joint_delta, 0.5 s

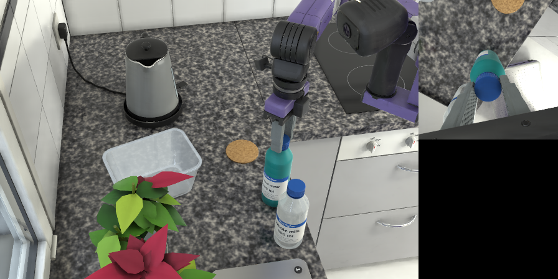R joints 34 92 -82 135 -83 95 -79, 620 158 205, 0 0 -100, 0 -100 0, 37. Torso joints 498. Camera 262 909 997, 43 -58 -69, -81 -59 -1

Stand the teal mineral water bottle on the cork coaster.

R499522535491540512497483
